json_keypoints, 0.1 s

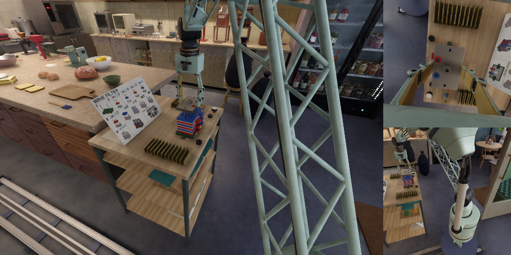R 838 -32 1047, 0 0 -100, 64 77 0, 93. Base. Head -16 37. Camera 64 185 1465, 77 -23 -60, -28 -96 0
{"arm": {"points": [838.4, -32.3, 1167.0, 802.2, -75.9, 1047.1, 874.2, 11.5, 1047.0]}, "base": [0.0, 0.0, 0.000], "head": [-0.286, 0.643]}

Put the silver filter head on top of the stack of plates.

{"arm": {"points": [839.3, -32.6, 1164.0, 805.8, -73.1, 1044.1, 872.5, 8.1, 1044.0]}, "head": [-0.284, 0.643]}
